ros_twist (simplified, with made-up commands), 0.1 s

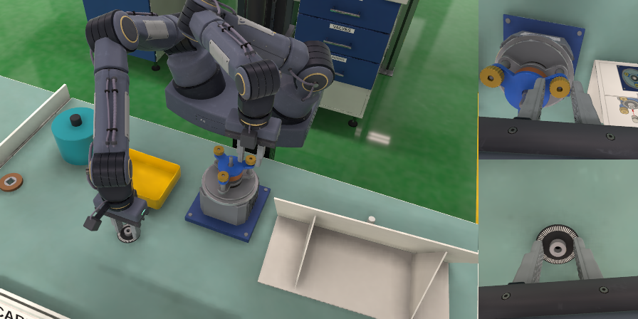R 613 -81 16, 0 0 -100, 0 -100 0, 36. L 421 151 179, 0 0 -100, -7 100 0, 31. Base. Camera 1066 335 916, -64 -21 -74, -36 93 4

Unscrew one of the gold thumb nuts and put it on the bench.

right_twist: {linear: {x: 0.000, y: 0.000, z: 0.000}, angular: {x: 0.00, y: 0.00, z: 0.00}}
right_gripper: {position: 0.036}
left_twist: {linear: {x: 0.002, y: -0.001, z: 0.006}, angular: {x: 0.01, y: 0.01, z: -2.02}}
left_gripper: {position: 0.031}
cmd_vel: {linear: {x: 0.000, y: 0.000}, angular: {z: 0.00}}
